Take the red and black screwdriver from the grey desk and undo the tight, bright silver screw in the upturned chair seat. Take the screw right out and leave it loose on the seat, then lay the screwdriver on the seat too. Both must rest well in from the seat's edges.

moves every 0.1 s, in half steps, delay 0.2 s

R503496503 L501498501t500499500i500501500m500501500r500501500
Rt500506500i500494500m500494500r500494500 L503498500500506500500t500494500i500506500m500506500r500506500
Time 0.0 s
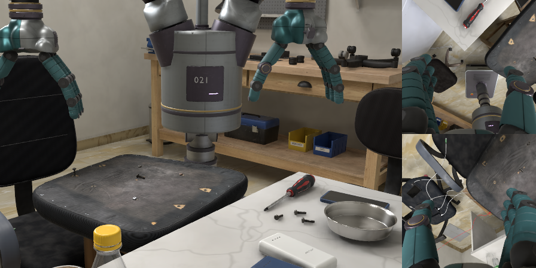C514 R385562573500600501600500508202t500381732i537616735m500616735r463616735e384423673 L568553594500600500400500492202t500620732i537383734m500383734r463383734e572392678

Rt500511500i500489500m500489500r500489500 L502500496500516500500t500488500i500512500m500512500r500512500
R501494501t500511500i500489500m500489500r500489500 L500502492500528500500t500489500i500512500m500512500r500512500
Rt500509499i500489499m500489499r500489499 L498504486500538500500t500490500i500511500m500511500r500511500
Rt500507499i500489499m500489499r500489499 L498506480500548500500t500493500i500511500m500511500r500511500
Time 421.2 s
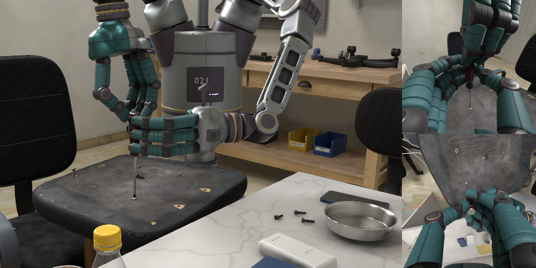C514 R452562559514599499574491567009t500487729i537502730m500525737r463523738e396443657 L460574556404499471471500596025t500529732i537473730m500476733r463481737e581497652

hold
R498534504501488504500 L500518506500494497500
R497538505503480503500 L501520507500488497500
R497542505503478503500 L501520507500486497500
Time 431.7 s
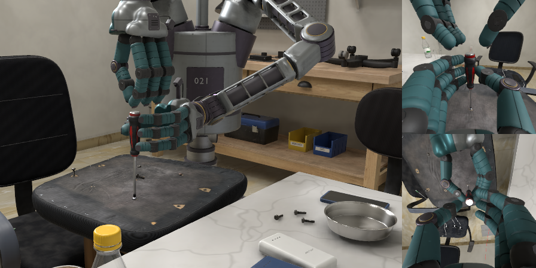C514 R459550558500600500545500411038t500466732i537531734m500532734r463532735e423418655 L460574558444500417417500556024t500531732i537476729m500478731r463483736e599521667

R503496492500602500500
R502498490500602500500
R501498489499602499500
R498496489499602499500
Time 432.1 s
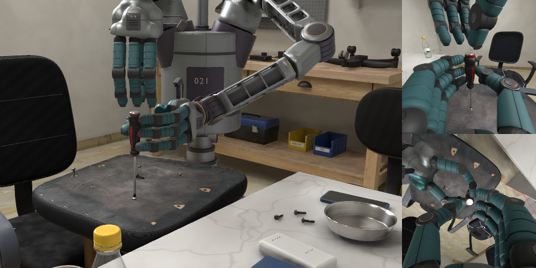C514 R460550556500600501478501402038t500466732i537531734m500532734r463532735e430417654 L460574558444500417417501556024t500531732i537476729m500478731r463483736e599521667

R493496493500604500500
R493496493500604500500
R492496494499602501500
R489496497499602501500e523502496
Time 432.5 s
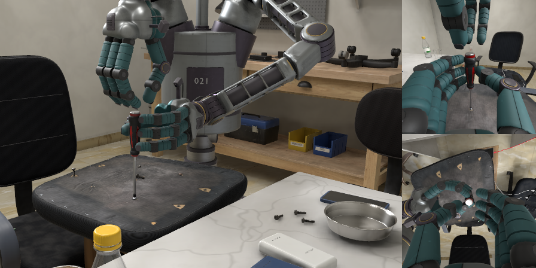C514 R458550553501600501410501457038t500466732i537531734m500532734r463532735e437416653 L460574558444500417417500556024t500531732i537476729m500478731r463483736e599521667

R489498499499602501500
R489498499499602501500
R490496504499602501500
R490496506499602501500
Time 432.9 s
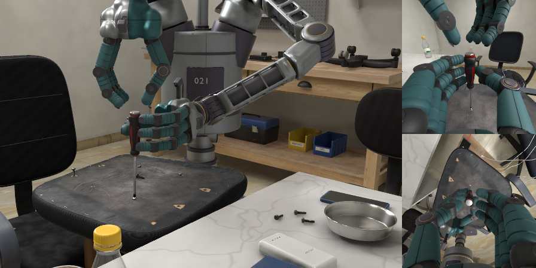C514 R456550553500600500406500534038t500466732i537531734m500532734r463532735e442414653 L460574558444500417417500556024t500531732i537476729m500478731r463483736e599521667

R490496509500604500500
R491498511500604500500
R492506509500588503500
R497522508500562503500
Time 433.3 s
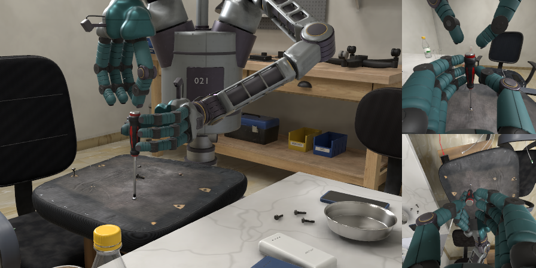C514 R454550554501600500451501587038t500466732i537531734m500532734r463532735e448411655 L460574558443500417417500557024t500531732i537476729m500478731r463483736e599521667

R500536506501536501500e538528485
R500542503501514501500e542534484
R501534501499502501500e533528486
R500524503499500501500e525524489
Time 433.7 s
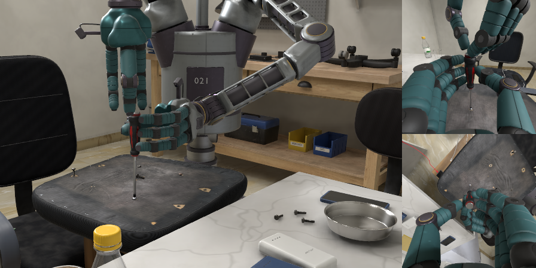C514 R453557555501600500482500598038t500466732i537531734m500532734r463532735e456414653 L460574558444500417417500556024t500531732i537476729m500478731r463483736e599521667

R500512503e519518491
R500506503e515516492
Re513514494
hold
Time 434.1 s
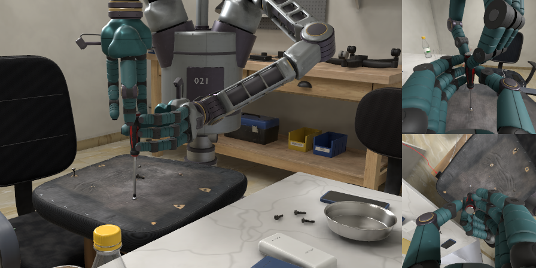C514 R453561555501600500482500598038t500466732i537531734m500532734r463532735e459416652 L460574558443500417417500557024t500531732i537476729m500478731r463483736e599521667

hold
hold
hold
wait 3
R500498503
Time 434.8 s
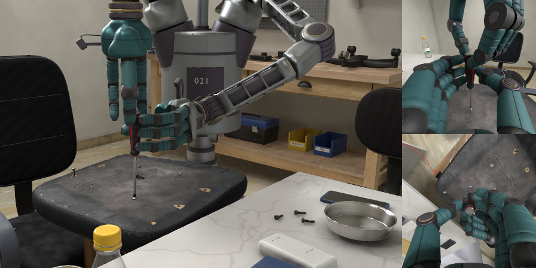C514 R453561555500600500482500598038t500466732i537531734m500532734r463532735e460417652 L460574558443500417417500557024t500531732i537476729m500478731r463483736e599521667

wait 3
Rt500505500i500496500m500496500r500494500
hold
Rt500505500i500495500m500496500r500494500
Rt500505500i500495500m500496500r500494500
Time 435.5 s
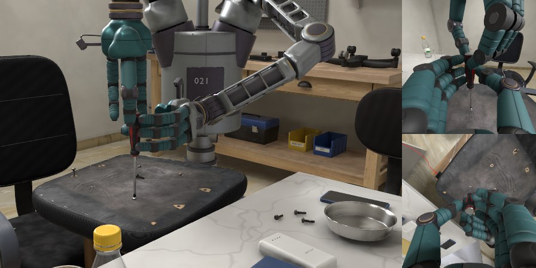C514 R453561555500600500482500598033t500469732i537529734m500530734r463528735e460417652 L460574558443500417417500557024t500531732i537476729m500478731r463483736e599521667

Rt500505500i500496500m500496500r500494500
Rt500505500i500495500m500496500r500494500
Rt500505500i500495500m500501500r500494499
Rt500505500m500501500r500499499
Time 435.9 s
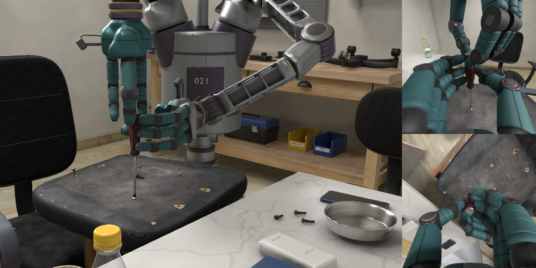C514 R453561555500600500482500598023t500475732i537523734m500526735r463522735e460417652 L460574558444500417417500556024t500531732i537475729m500478731r463483736e599521667

R500496500t500499500i500495500
Rt500499500i500495500
hold
Ri500495500
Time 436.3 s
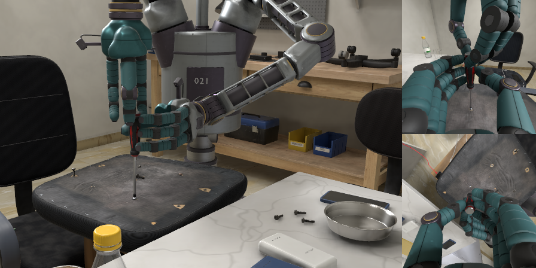C514 R453561555500600500482500598024t500475732i537518734m500527735r463522735e460417652 L460574558444500417417500556024t500531732i537475729m500478731r463483736e599521667

Ri500495500r500499500
Ri500495500
Ri500495500
Rt500503499i500500499m500499500r500498499
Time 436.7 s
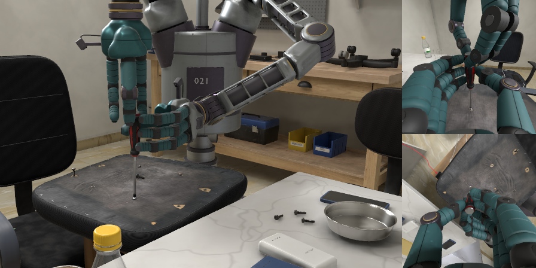C514 R453561555500600500482500598024t500475732i537512735m500527735r463522735e460417652 L460574558444500417417500556024t500531732i537476729m500478731r463483736e599521667

Rt500506498i500500499m500497499r500496499
hold
Rt500506498i500499500m500497499
Rt500506498m500496499r500495498
Rt500507497i500498499
Rt500508497i500498499m500495499r500494498
Rt500509497i500498499r500494498
Rt500510496i500498499m500494498r500493497
hold
Rt500510496i500498499m500493498r500492497
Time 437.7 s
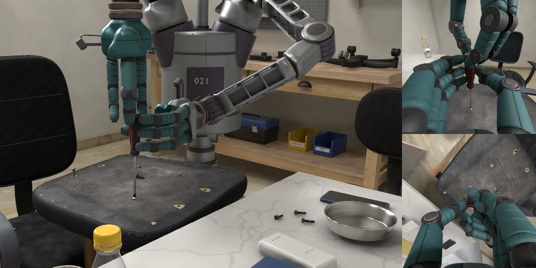C514 R453561555500600500482500598019t500479731i537508732m500526734r463522734e460417652 L460574558443500418418500557024t500531732i537476729m500478731r463483736e599521667

hold
Lt500482493i500506499m500515494r500506498
Ri500499500 Lt500500503i500482508m500500502r500484505
Lt500541510i500452512m500461511r500448508
L500506503t500573505i500424508m500430510r500411501
Lt500579497i500429498m500417500r500427497
Lt500550492i500459495
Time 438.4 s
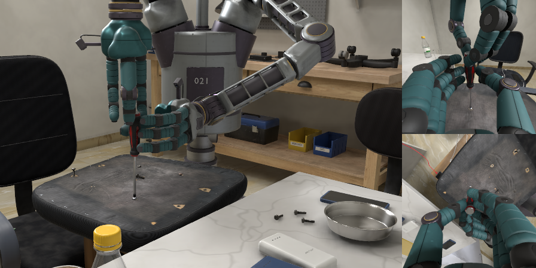C514 R453561555500600500482500598019t500479731i537507732m500526734r463521734e460417652 L460575558443500418418501557061t500548740i537445740m500459740r463452744e599521667

Lt500527492i500478494m500472493r500478493
Lt500512496m500487496
Lt500509497
Rt500507498i500501501m500495499r500494498 Lt500497498i500501499m500499498r500499498
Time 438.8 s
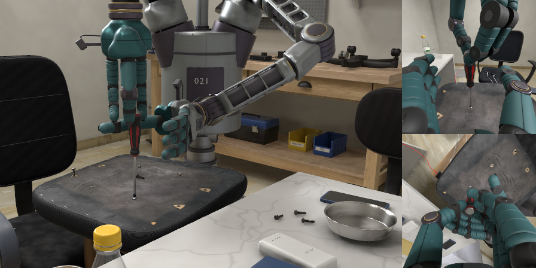C514 R453561555500600500482500598019t500479731i537507732m500526734r463521734e460416652 L460575558443501418418501557196t500613734i537387736m500388737r463389737e599521667

R500498503t500506498i500502501 L500502503t500486498i500508499m500507499r500507499
L500508503500502500500t500488499i500511500m500511500r500512500
R500500503 L500516503500504500500t500491499i500511500m500511500r500512500
R501502501500492500500 L500520503500504500500t500495500i500512500m500511500r500512500
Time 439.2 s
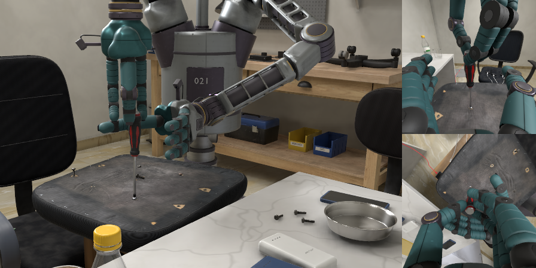C514 R453561555500600500482500598019t500479731i537508733m500526734r463521734e460417652 L459576558443501418418501557189t500607733i537390735m500389735r463390735e598521667

R506502497500454500500m500495498 L500522503500504500500i500511500m500510500r500511500e493520507
R507502493500412500500t500509497i500499500m500494498r500493498 L500522503500504500500t500496500i500511500m500510500r500511500
R510500494499394501500m500493498r500492498 L500518503500504500500t500495500i500511500m500511500r500512500
R512500492499390501500t500510496i500498499 L500512503t500493500i500511500m500511500r500512500
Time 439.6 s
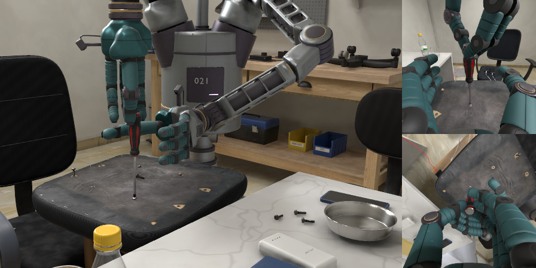C514 R453562554500600500459500591019t500479731i537508733m500526734r463521734e457418651 L459581558441501420420500559169t500600732i537405735m500403735r463405735e598524668

R516500497500390500500 L501504501t500492500i500511500m500511500r500512500
R516500499500390500500m500494498r500493498 L501500501t500492499i500512500m500511500r500512500
R515500502499390499500 L501496501t500492499i500512500m500511500r500512500
R515500505499390499500e459516493 Lt500491500i500512500m500511500r500512500
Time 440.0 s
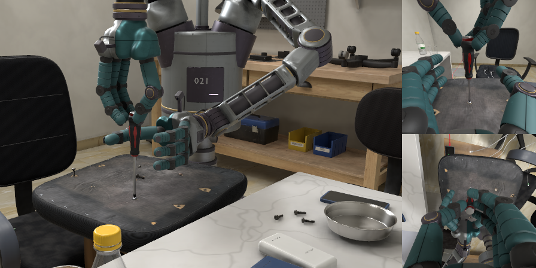C514 R456562553499600501405499532018t500479731i537507732m500525734r463521734e452419650 L459584558439500420420500561148t500593733i537418735m500417735r463420735e597525669

R514500509499392499500 Lt500490500i500512500m500511500r500512500
R513500512500392497500 Lt500489500i500512500m500511500r500512500
R513500515500390497500 Lt500489500i500512500m500512500r500512500
R509500516500390497500 Lt500489500i500512500m500512500r500512500
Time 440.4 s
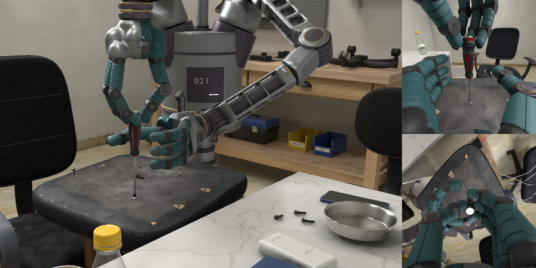C514 R459562553499600500413499451018t500479731i537507732m500525734r463521734e444419651 L459584559439501420420500561124t500583732i537433735m500430735r463434735e597525669

R506500519499392499500 Lt500489500i500512500m500512500r500512500
R503500519500392500500 Lt500489500i500512500m500512500r500512500
R500500518501392499500 Lt500489500i500512500m500512500r500512500
R498500515501394499500 Lt500488500i500512500m500513500r500512500
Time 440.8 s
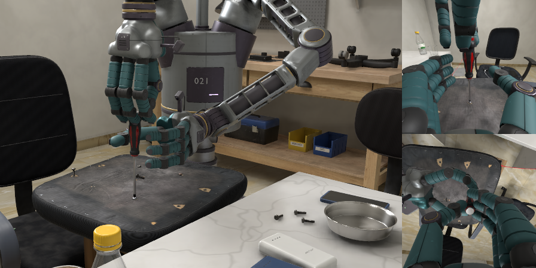C514 R461562556499600499477499403018t500479731i537507732m500525734r463521734e437418652 L459584559439501420420500561098t500570732i537447735m500444735r463448735e597525669

R492500515501396499500 Lt500488500i500512500m500513500r500512500
R491500516501396499500e452526497 Lt500488500i500511500m500513500r500505500
R488500513501396499500 Lt500488500i500505500m500506500r500505500
R487500509501398499500 Lt500487500i500504500m500506500r500504500
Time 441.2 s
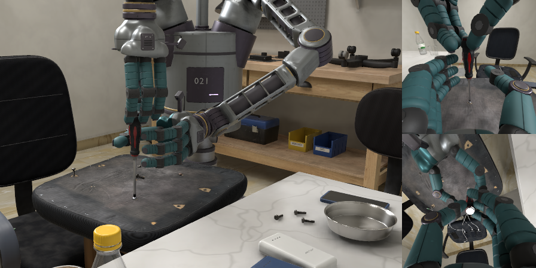C514 R460561559499600500555500416018t500479731i537507732m500525734r463521735e428420653 L459584559439501420420500561069t500557732i537462735m500460735r463463735e597525669

R488500508501400499500 Lt500487500
R488500505500400500500 Lt500487500i500502500
R489500502499400499500 Lt500496499i500503499m500503499r500503499
R489500499501402499500 Lt500498500i500501500m500501500r500501500
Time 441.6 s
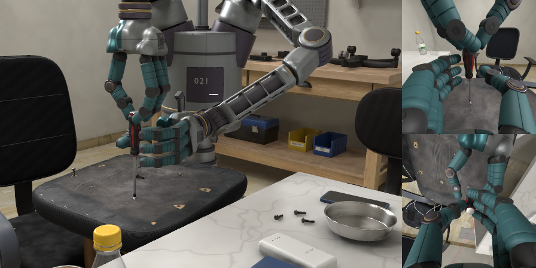C514 R457561561500600500598500479018t500479731i537507732m500526734r463521735e419423654 L459584559439501420420500561048t500543732i537467735m500467735r463467735e597525669

R489500497500404500500 Lt500499500
R492500494500404500500t500508497m500493497r500492497e475544490 Lt500491498i500503499m500503499r500503499
R492500494500404500500 Lt500498500i500499500m500499500r500499500
R492502491500404500500 Lt500498500i500501500m500501500r500501500
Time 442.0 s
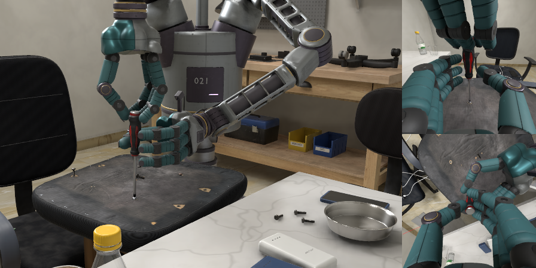C514 R454561559500600500581500558018t500479731i537507732m500526734r463521735e413428654 L459584559439501420420500561041t500537732i537468734m500468735r463469734e597525669

R496500490500404500500 Li500498501m500498501r500498501
R499500490500406500500 Lm500499500
R502500490499414499500 Li500499500
R502500496499448499500
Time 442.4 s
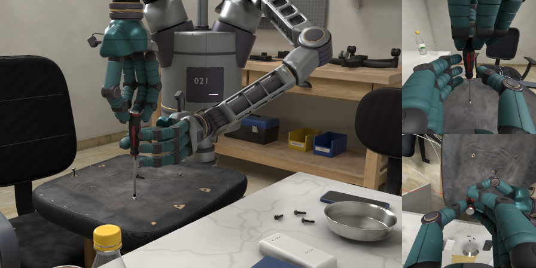C514 R453561557500600501530499595018t500479731i537507732m500526734r463521735e410434653 L459584559440501420420500560039t500535732i537468735m500468735r463468735e597525669

hold
R501500504499500501500
hold
hold
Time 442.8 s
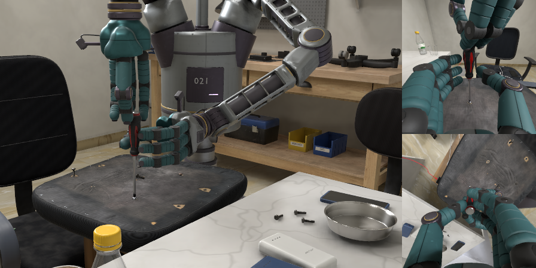C514 R452561556501600500499500600018t500479731i537507732m500525734r463521735e409436652 L459584559439501420420500561039t500535732i537468735m500468735r463468735e597525669

R501500501 Lt500497500i500503500m500503500r500504500
Lt500495500i500505500m500505500r500505500
Lr500506500
Lt500496500i500505500m500505500r500505500
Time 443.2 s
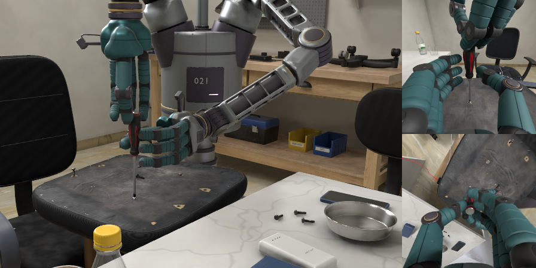C514 R452561556500600500499500600018t500479731i537507732m500525734r463521734e409436652 L459584559440501420420500561037t500534732i537469735m500469735r463469735e597525669

Lt500496500i500505500m500505500r500505500
Lt500496500i500501500m500505500r500505500
Lt500496500i500499500m500505500r500506500
Lt500496500m500505500r500506500
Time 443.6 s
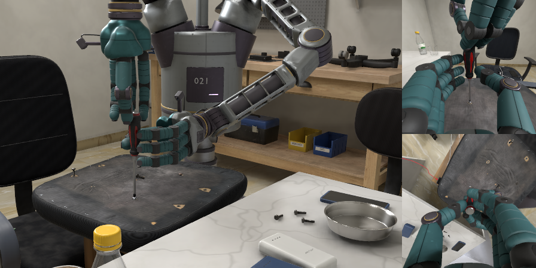C514 R452561556500600500499500600018t500479731i537507732m500525734r463521734e409436652 L459584558440501420420500560026t500529732i537473735m500475735r463476735e597525669

Lt500496500m500505500r500506500
Lt500501500m500501500r500506500
Lt500501500r500506500
Lr500506500
